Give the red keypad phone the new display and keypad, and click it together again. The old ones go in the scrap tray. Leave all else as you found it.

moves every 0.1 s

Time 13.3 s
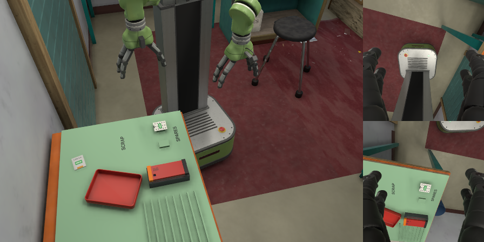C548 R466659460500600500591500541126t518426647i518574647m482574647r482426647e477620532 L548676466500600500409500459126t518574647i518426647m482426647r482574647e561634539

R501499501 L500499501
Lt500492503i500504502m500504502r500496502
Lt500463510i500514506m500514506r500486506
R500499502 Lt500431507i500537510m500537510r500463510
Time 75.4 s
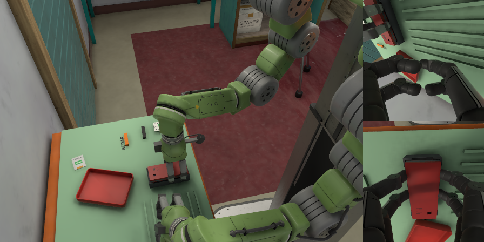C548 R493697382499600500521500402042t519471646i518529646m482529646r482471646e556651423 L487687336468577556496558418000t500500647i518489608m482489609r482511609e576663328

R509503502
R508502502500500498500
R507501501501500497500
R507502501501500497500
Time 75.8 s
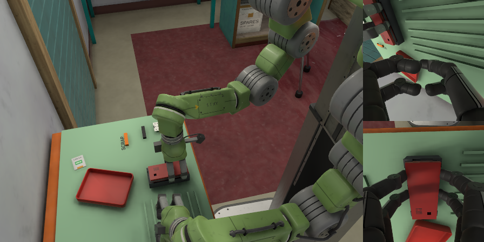C548 R493697382501600500521500402042t519471646i518529646m482529646r482471646e556651423 L487687336468577556496558418000t500500647i518489608m482489609r482511609e576663328

hold
hold
R506501501t500536483i500449471m500449471r500550472
R504500501t500535484i500451473m500450473r500549474
R502500500t500535485i500452474m500451474r500548475
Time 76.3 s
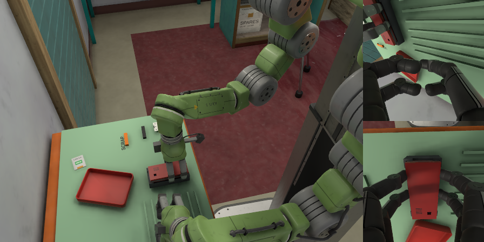C548 R493697382502600500522500402043t519471646i518530646m482529646r482471646e556650423 L487686337468577556496558418000t500500647i518489608m482489609r482511609e576663328

R501500500t500527490i500462483m500461483r500538484
R501500500t500509498i500486497m500486497r500514497
Rt500499500i500500501m500500501r500500501
Rt500499500i500501500m500501500r500499500
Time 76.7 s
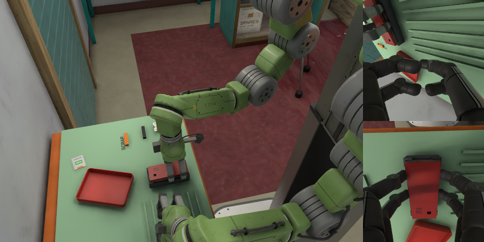C548 R493697382502600500521500402045t519469646i518531647m482530647r482469646e555650422 L487686337468577556496558418000t500500647i518489608m482489609r482511609e576663328

Rt500499500i500501500m500501500r500499500
Rt500499499i500502499m500502499r500499499
Rt500496500i500505500m500505500r500496500
Rt500495500i500505500m500505500r500495500
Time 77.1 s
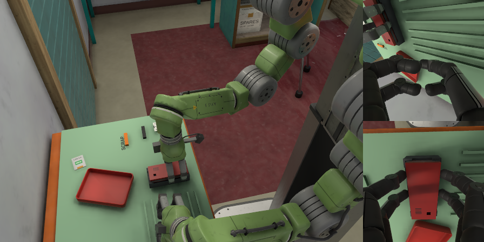C548 R493697382503600500521500402051t519467646i518534646m482533646r482466646e555650422 L487686337468577556496558418000t500500647i518489608m482489609r482511609e576663328

Rt500497501r500496500
Rr500498500
hold
R501498501499500501500
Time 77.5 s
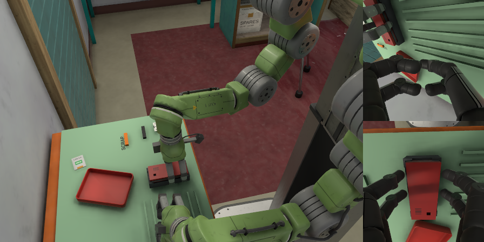C548 R493697382502600500522500402057t519464647i518537646m482537647r482463646e555650422 L487686336468577556496558418000t500500647i518489608m482489609r482511609e576663328

R501497501499500502500
R502498500500500502500
R502500500
hold
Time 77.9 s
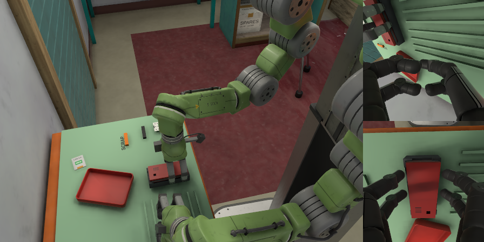C548 R493696382500600500522500402057t519464647i518537646m482537647r482463646e556650423 L487686337468577556496558418000t500500647i518489608m482489609r482511609e576663328

hold
R500500500500501500500
R499499500500503501500t500503500i500497500m500497500r500503500
Rt500505500i500495500m500495500r500505500
Rt500505500
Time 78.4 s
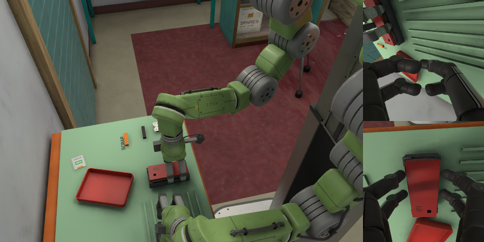C548 R492696382500600500519500402053t519466647i518535647m482535647r482465646e556651423 L487686337468577556496558418000t500500647i518489608m482489609r482511609e576663328

Rt500504500i500495500m500495500r500505500
Ri500497500m500497500r500503500
Rt500505499i500492499m500492499r500507499
Rt500509498i500488497m500488497r500512497
hold
Rr500511498
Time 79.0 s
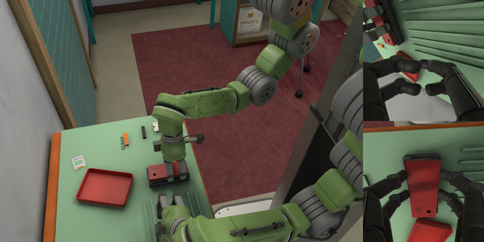C548 R492696382500600500519500402045t519469646i518531646m482530646r482469646e556651423 L487686337468577556496558418000t500500647i518489608m482489609r482511609e576663328

hold
hold
R501496500i500490498m500490498
R501491501
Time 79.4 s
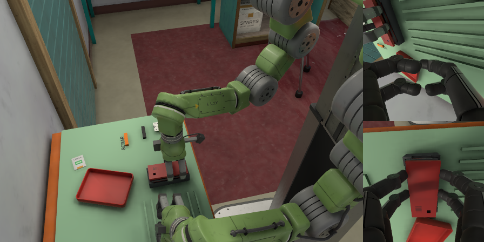C548 R492695381500600500519500402045t519469646i518531646m482530646r482469646e556650423 L487686337468577556496558418000t500500647i518489608m482489609r482511609e576663328

R500488502
R497487504
R485492513
R473497524500499500500
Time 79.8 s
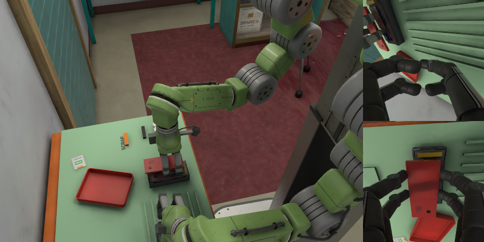C548 R488691386500600500519500402045t519469646i518531646m482530646r482469646e554648422 L487686336468577556496558418000t500500647i518489608m482489609r482511609e576663328

R467499530
R465500531500499500500
R467505530
R471511526501499501500
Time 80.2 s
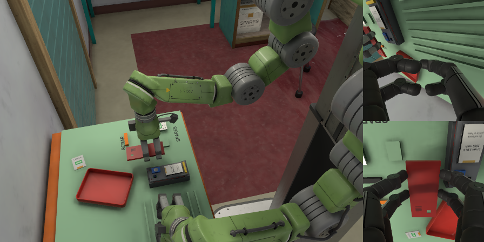C548 R473693399501600499521499402045t519469646i518531646m482530646r482469646e545647421 L487686337468577556496558418000t500500647i518489608m482489609r482511609e576663328

R482517517
R492520508
R499513502
hold
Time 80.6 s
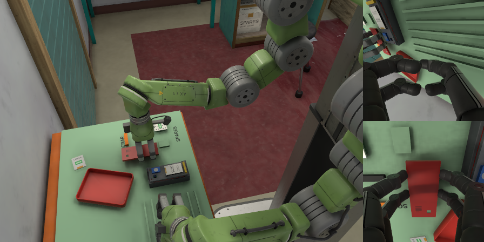C548 R469699402500600500521500402045t519469646i518531646m482530646r482469646e543650421 L487686337468577556496558418000t500500647i518489608m482489609r482511609e576663328

hold
R501500500500500500500
hold
R501501500
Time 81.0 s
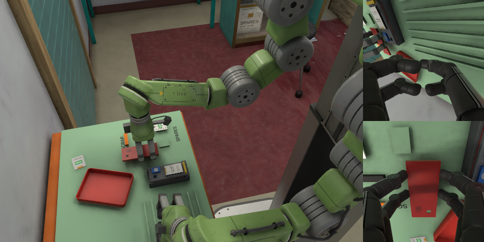C548 R469699402500600500521500402045t519469646i518531646m482530646r482469646e543650421 L487686337468577556496558418000t500500647i518489608m482489609r482511609e576663328

R501505500500499500500
R500509500
R501509500500499500500
R501507501t500506499i500492499m500492499r500508499
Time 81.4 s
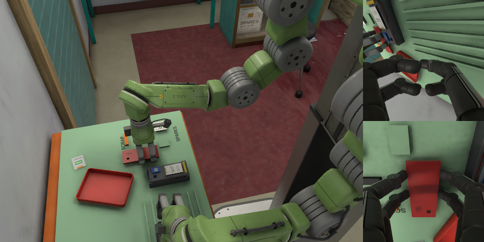C548 R469703402500600500523500403045t519469646i518531646m482530646r482469646e543651421 L487686337468577556496558418000t500500647i518489608m482489609r482511609e576663328

Rt500502500i500497500m500497500r500503500
Rt500499500i500501500m500501500r500499500
Rt500499500i500501500m500501500r500499500
Rt500498500i500502500m500502500r500498500
Rt500498500i500503500m500503500r500497500
R501501500t500495500i500505500m500506500r500495500
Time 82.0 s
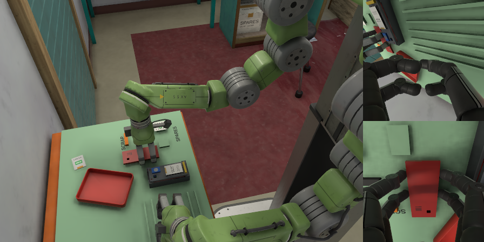C548 R469703402500600500523500403050t519467647i518533646m482532646r482467646e543651421 L487686337468577556496558418000t500500647i518489608m482489609r482511609e576663328

Rt500496500i500506500m500507500r500494500
Ri500507501r500494501
Ri500506501m500506501r500494501
Ri500506501
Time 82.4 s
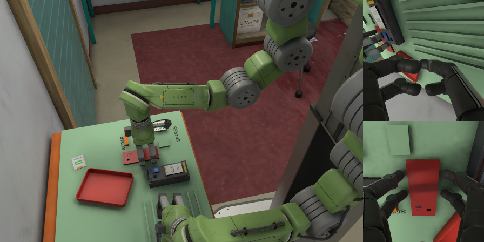C548 R469703402500600500523500403057t519463647i518536646m482537646r482464646e543651421 L487686337468577556496558418000t500500647i518489608m482489609r482511609e576663328

R501501500m500501501
Ri500505500r500496500
Rr500496500
hold
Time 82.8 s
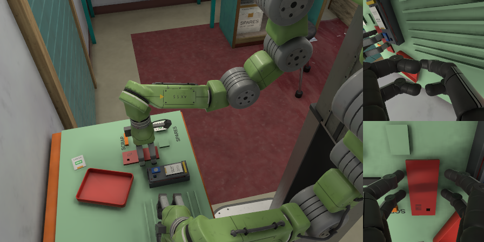C548 R469703402500600500523500403062t519463647i518541647m482538647r482460647e543651421 L487686337468577556496558418000t500500647i518489608m482489609r482511609e576663328

R501500500i500499500
R501496501i500497500r500499500
R501489500i500496500m500501500r500502500
R504476497m500499500r500503500
R510469493r500503500
